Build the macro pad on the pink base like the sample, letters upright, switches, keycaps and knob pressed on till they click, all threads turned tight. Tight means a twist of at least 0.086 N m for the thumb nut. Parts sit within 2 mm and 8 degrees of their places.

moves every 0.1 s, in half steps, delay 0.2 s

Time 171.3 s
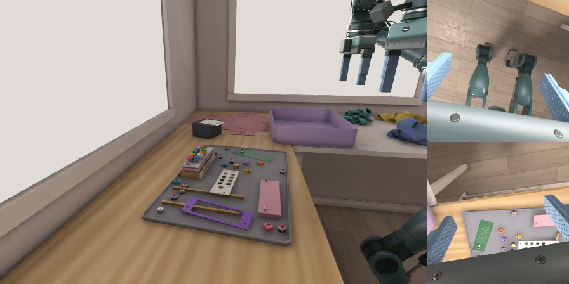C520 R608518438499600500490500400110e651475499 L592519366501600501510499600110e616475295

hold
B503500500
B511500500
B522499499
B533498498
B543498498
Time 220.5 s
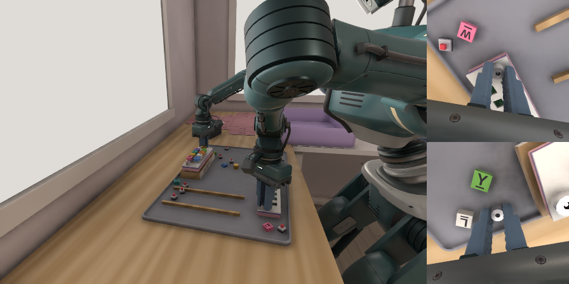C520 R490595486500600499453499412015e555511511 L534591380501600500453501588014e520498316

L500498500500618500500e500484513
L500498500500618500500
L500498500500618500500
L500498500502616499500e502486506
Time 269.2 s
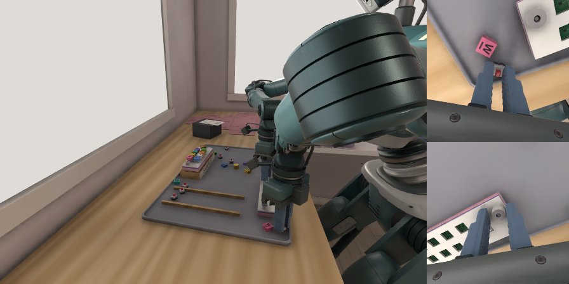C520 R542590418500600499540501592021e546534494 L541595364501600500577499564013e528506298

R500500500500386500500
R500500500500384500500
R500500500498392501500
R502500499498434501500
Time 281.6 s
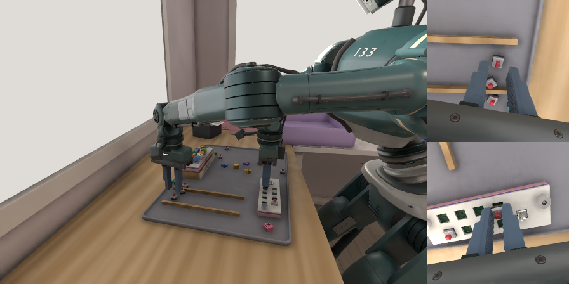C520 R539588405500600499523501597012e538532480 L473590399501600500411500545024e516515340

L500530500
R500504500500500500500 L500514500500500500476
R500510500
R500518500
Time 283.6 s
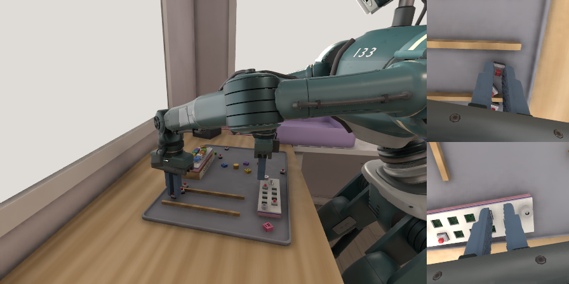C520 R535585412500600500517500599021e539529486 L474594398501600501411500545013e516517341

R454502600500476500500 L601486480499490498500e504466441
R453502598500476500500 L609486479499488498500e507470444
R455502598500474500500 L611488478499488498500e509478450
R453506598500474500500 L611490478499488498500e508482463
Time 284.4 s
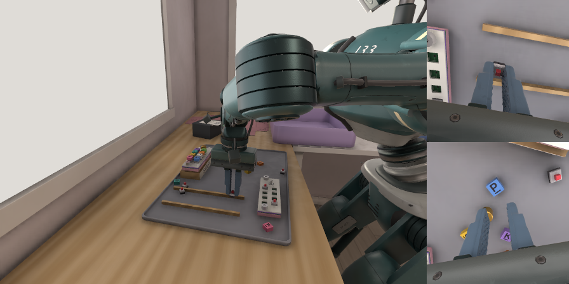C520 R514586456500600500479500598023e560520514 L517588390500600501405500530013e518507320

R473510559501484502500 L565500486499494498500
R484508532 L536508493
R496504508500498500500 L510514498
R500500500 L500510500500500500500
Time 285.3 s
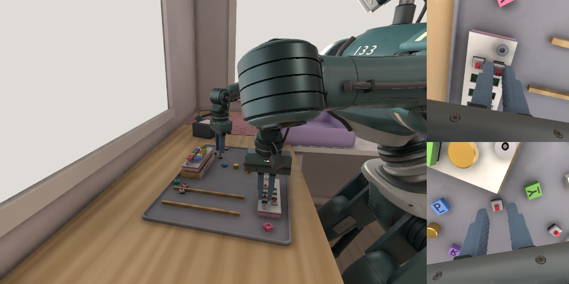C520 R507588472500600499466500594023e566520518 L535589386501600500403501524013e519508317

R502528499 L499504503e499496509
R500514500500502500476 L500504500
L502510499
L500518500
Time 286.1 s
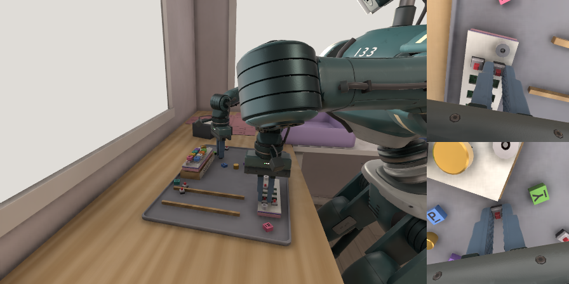C520 R507594472500600499469500595012e565522517 L535591387501600500403501523013e518509318

hold
L500510500
L500502500499500498510
L500500500500500500503
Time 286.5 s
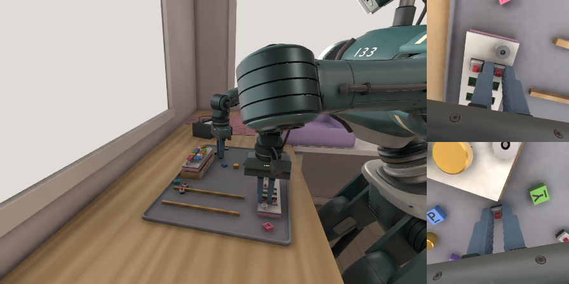C520 R507594472500600499469500595012e565523517 L535592387501600501403500523013e519509318

L500496500
R500494500 L500482500
R503488497501498502500 L495466498
R510476475500490500500 L476462488
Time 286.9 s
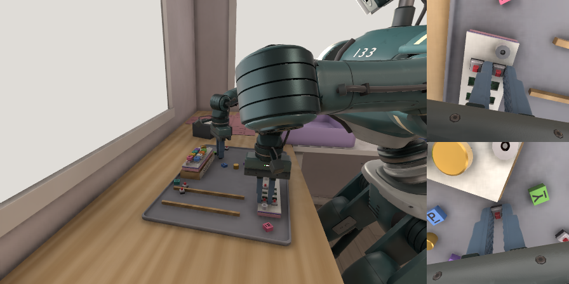C520 R507594472500600499469501595012e565523517 L535592387501600501403501523016e519509318

R521470447500478500500e485482493 L453466477
R532476420500468500500e472488483 L427470465
R540486400500460500500 L411470456
R543490392500458500500 L403470453
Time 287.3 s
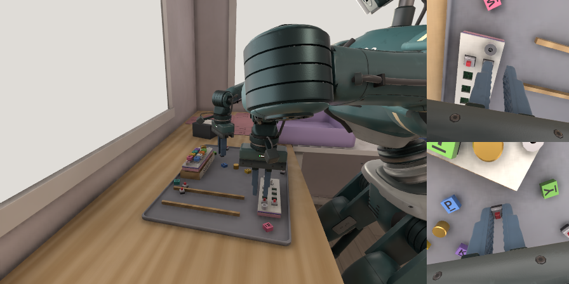C520 R509589466499600500461500592012e564520517 L530584384501600501403500523016e520504313

R545490392499458498500 L401470451
R545492392499456498500 L399470452
R543492392500456500500 L404470454e508486488
R543492392500458500500 L422474463
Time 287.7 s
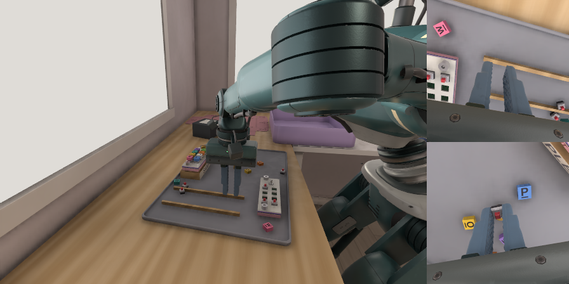C520 R519586443500600500434500575012e555521509 L509578374501600501403501523016e525501303

R545490392499458498500 L442480470
R545494392497456499500 L468490484
R543498397498458501500e454502406
R534500415500466500500
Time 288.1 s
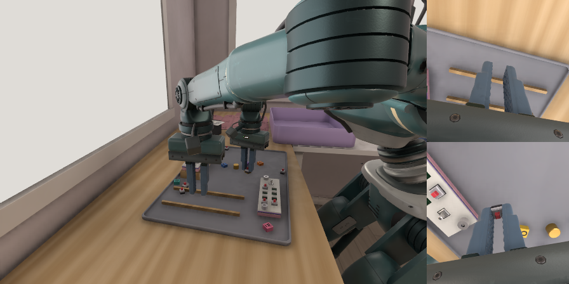C520 R529584419500600501413500550012e542523493 L491572365501600500403501523016e526500301

R526502437500476500500
R513516465497488499500
R505526490497496499500
R500520500
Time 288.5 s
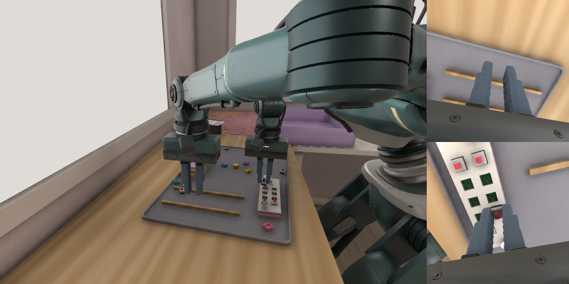C520 R537584400500600501403500525012e534524475 L490572365501600500403500523016e526499301

hold
hold
hold
R500502500501500502500 L491512529500520500500
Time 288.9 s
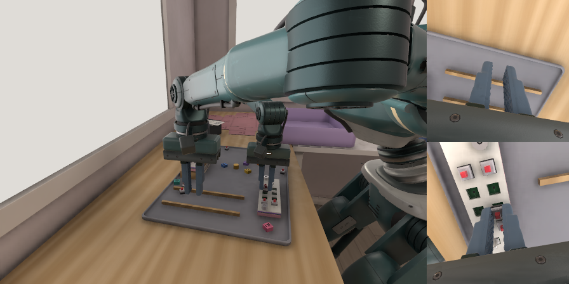C520 R537588398500600500403500523012e534526474 L490572365500600500403500523016e526499301

R500506500 L481524563500544500500
R499512503 L470534592500566500500
R498518501 L466540611500580500500
R500524500 L464544622500586500500
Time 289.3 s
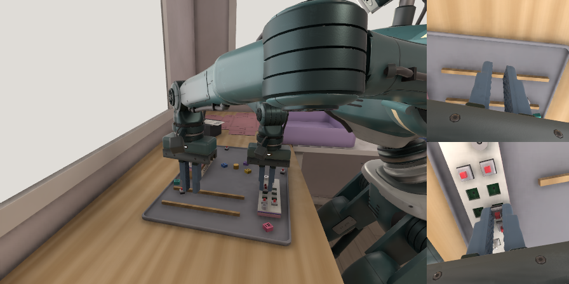C520 R537589398499600500403499523012e534526473 L487575374501600500411500545016e523501307

R500528500 L465544618500584500500
R501528502 L470542597500570500500
L476538573503552501500
L487524539503528501500
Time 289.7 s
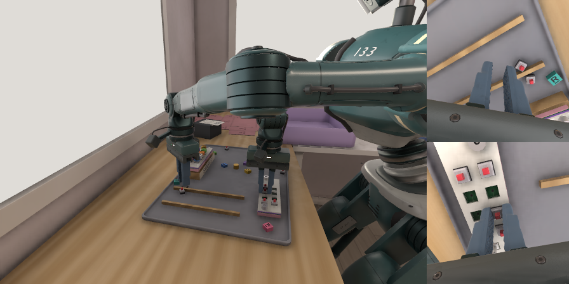C520 R537591398499600500403499523013e534527473 L480585400501600499455501589016e516510334

hold
hold
L497500499
hold
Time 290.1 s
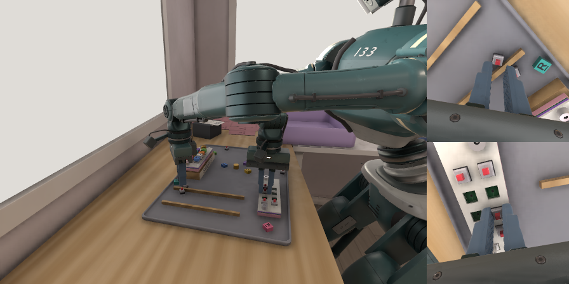C520 R537591398499600500403499523012e534528473 L478589407501600500471500596016e516515345

L498504501
L497518499
R500518500 L497532499
R500510500 L498528501
R500502500500500500510 L498516501500500500484
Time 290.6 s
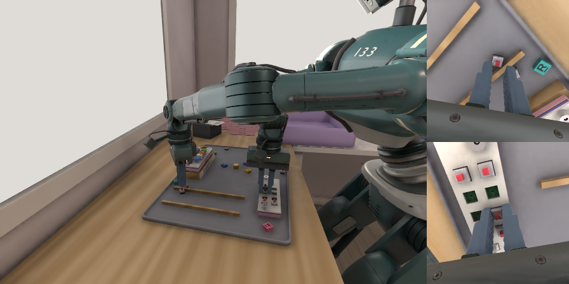C520 R537591398499600500403499523012e534528473 L478591407501600500471500596016e516515345

R500500500500500500503
hold
hold
R500496500
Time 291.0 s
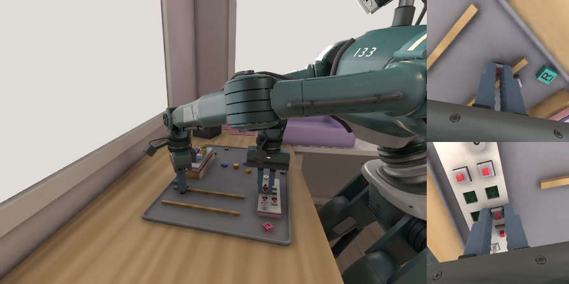C520 R537591398499600500403499523018e534528473 L477595407501600500471500596006e516518346

R500482500
R501468504500504500500
R503470525500524500500
R506478551500546500508
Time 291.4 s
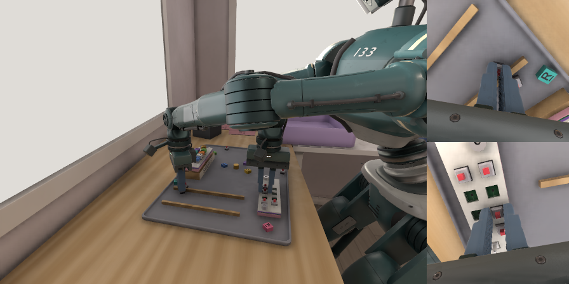C520 R537589398499600500403499523015e534527473 L477595407501600500471500596005e516518346

R508484578499570498500
R510486596499588498500 L500498500
R514486606502594499500 L500486500
R514484606502596499500 L504472500500498500500
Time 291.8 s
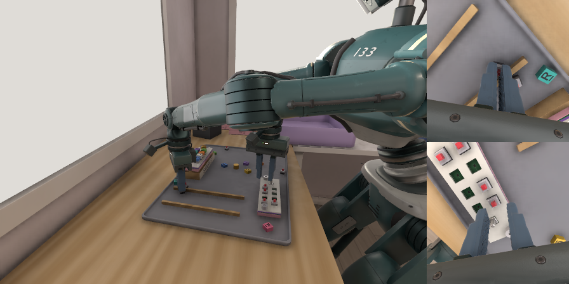C520 R538584409499600500416500554023e538525485 L477595407501600500471500596005e516518346

R513486604500596500500e579486597 L526474495500488500500
R512486602500594500500e587480589 L551484488500474500500e496472461
R512486602501594497500 L576488480500462500500
R512486602501592497500 L595488475499452498500
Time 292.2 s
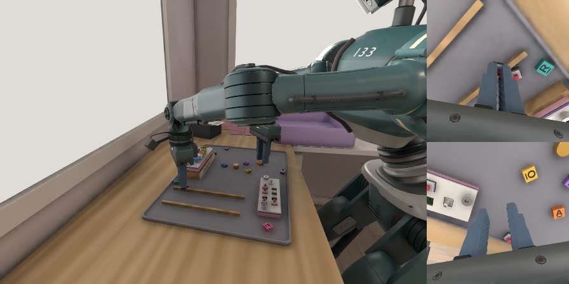C520 R541580433499600499474500597023e553523507 L480590407501600500467500594005e516515343

R510490586502578499500 L604490474499448498500
R508494561502556499500 L606492476499446498500
R504498533502530499500 L604494474499446498500
L604494474500448500500
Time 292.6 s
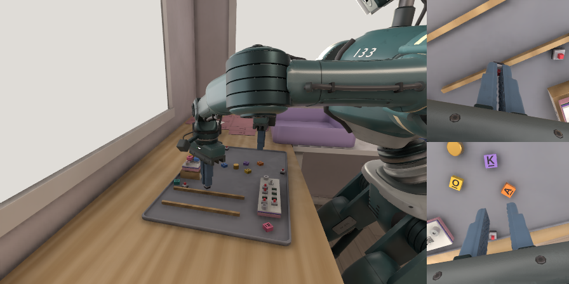C520 R544577454500600499540501592023e575519523 L499587402500600501438500578005e516508332

L604496476500448500500
L602500477499448498500
L584502479499456498500
L560504484499468498500e501500502
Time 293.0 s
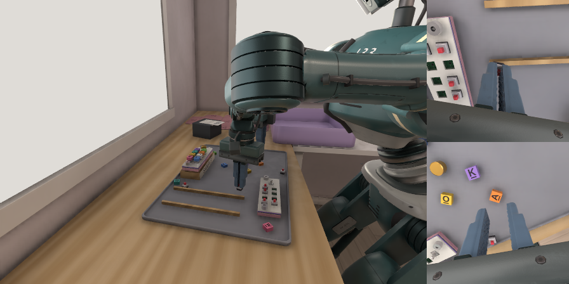C520 R544577458500600500552500585023e579519525 L523586396500600501412500547005e517506325

L533510492499482498500
L510516498
hold
L500504500
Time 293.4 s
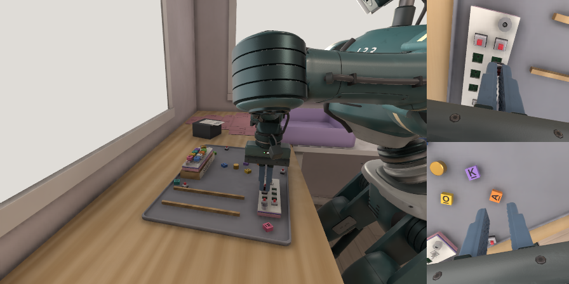C520 R544577458500600500552500585023e579518525 L537587393501600501403501524005e517506324

hold
hold
R484506521 L498502501
R467512542 L498504501
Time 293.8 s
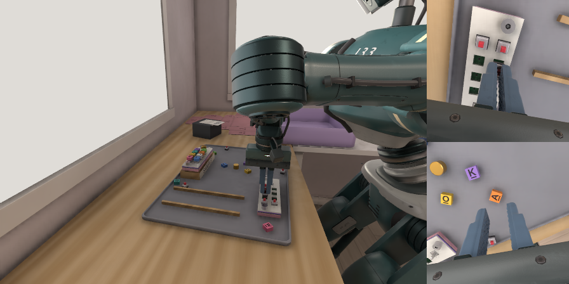C520 R544577458500600500552500586023e579518525 L537588393501600501403501524005e517507324

R453518562 L500512500499500503500
R442522575 L500518500
R436522581 L500522500500500500500
R436522581 L500528500
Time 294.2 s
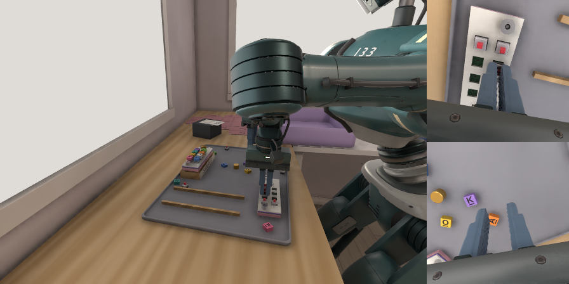C520 R536580469500600500552500585023e583518526 L537589393500600500403500524005e517507325

R437524583 L500526500
R438524581 L500520500
R447524564
R460520549e488502496
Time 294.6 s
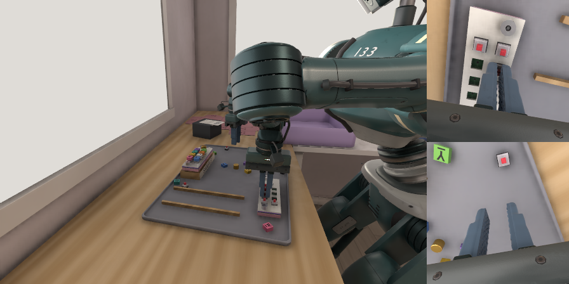C520 R522585487500600500552500585023e585518527 L537591393500600500403500524005e517509325

R477512525e493496498
hold
hold
hold
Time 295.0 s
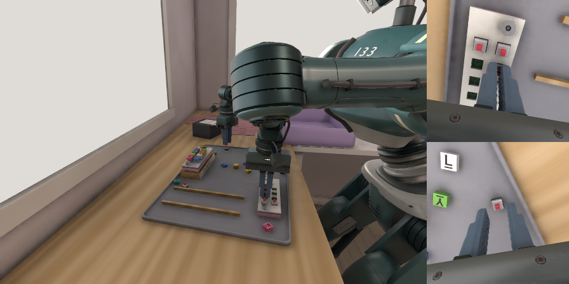C520 R515588495500600499552501586023e583519526 L537591393500600500403500524005e517508325

R500518500
R500534500
R498530501 L500510500
R498514501500500500476 L500502500499500498510
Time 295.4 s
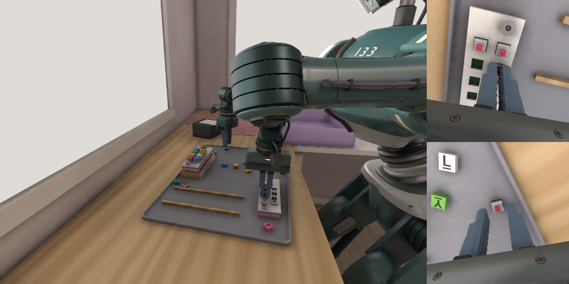C520 R515591495500600500552500585023e582519526 L537591393500600500403500524005e517509325

L500500500499500498504
R500500500 L500500500500500500500
hold
L500498500
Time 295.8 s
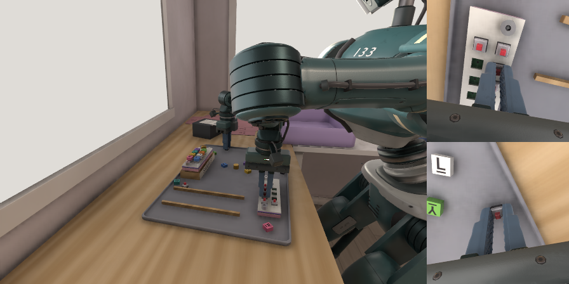C520 R515594496500600500552500585013e582520526 L537591393501600500403501524008e517509325

R500496500 L500486500
R500490496 L496476501
R507486474500498500500 L476480509500502500500
R517488447500494500500 L449488519500504500516
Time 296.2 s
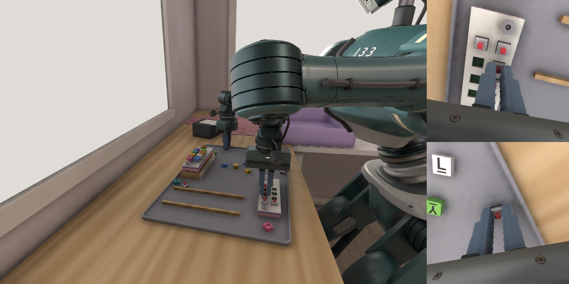C520 R515593495500600500552500585012e582520526 L537589393501600500403501524008e517508325

R523490419500492500500 L424496530500508500500
R528488398500492500500 L408498539500510500500
R531488393500490500500 L401500539500510500500
R531490393497490499500e454504479 L399502538500510500500
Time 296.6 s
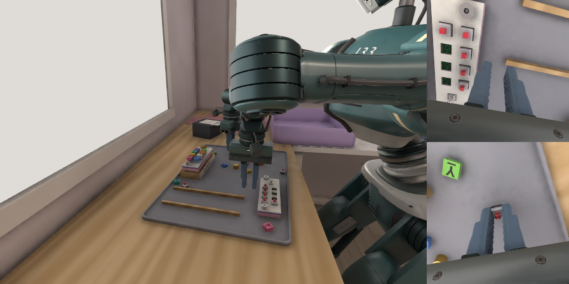C520 R519590481499600500548500588012e580520525 L524586398501600500404501528022e517506326

R532490390497490499500 L398506540503510501500
R532490390500490500500 L400508541503510501500
R532490390500490500500 L399508539501510502500
R531490393499490498500 L403510538500510500500
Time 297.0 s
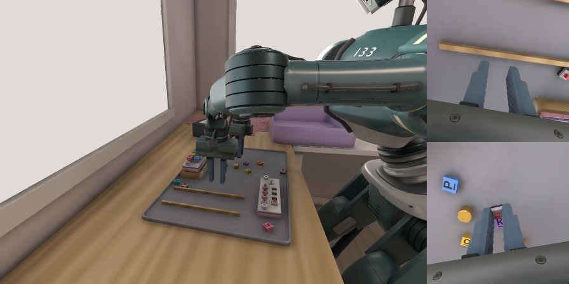C520 R526588457499600500541500591012e570522520 L501588407501600500406501535024e516509335

R532490392499490498500 L418512532500508500500
R532490390498490501500 L439512525501506502500
R530490391498490501500e431512417 L469508514
R530492391499490498500e434510407 L491504505501502502500
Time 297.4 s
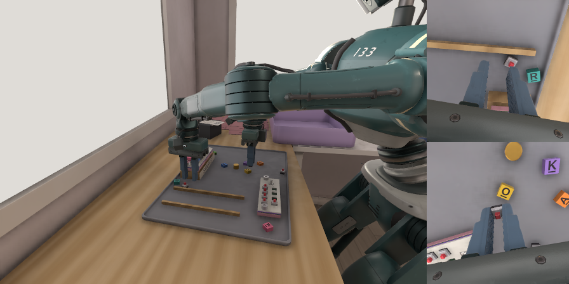C520 R533586433500600500534500594012e555527508 L482590414502600500409502541024e516515349

R531496393500490500500e442514400
R531500395500492500500
R526500414500492500500
R521502435497494499500
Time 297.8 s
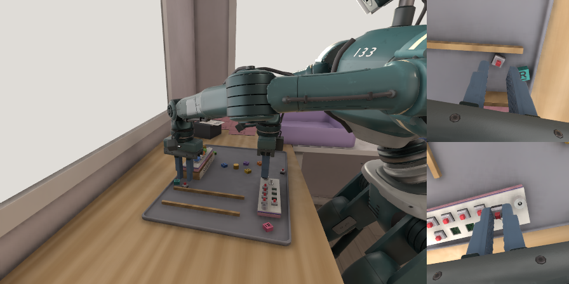C520 R540584409500600500527500596012e540530487 L479591415501600500410501543024e517516353

R511516466
R503526490
R499520498
R498508501
